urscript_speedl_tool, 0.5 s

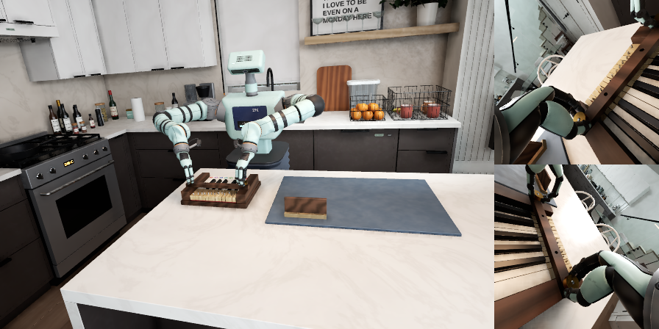R -269 456 1185, 0 100 0, 24 0 -97, 19, tips 12 24 104, 21 55 105, 6 55 105. L -51 456 1123, 0 100 0, 39 0 92, 16, tips 18 -25 104, 20 -53 105, 4 -56 104. Base. Camera 1450, -3 33 95, 100 8 0

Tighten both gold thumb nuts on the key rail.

speedl(in_tool([0.000, 0.001, 0.000, -0.02, 0.00, 0.30]), a=5) # right
rq_move(245) # right
set_thumb([0.000, 0.000, 0.000]) # right
set_index([-0.002, -0.002, 0.000]) # right
set_middle([0.000, 0.000, 0.000]) # right
speedl(in_tool([0.000, -0.001, 0.000, 0.01, 0.00, 0.30]), a=5) # left
rq_move(253) # left
set_thumb([-0.002, 0.003, 0.001]) # left
set_index([0.000, 0.000, 0.000]) # left
set_middle([0.000, 0.004, -0.001]) # left
set_base([0.000, 0.000, 0.000])
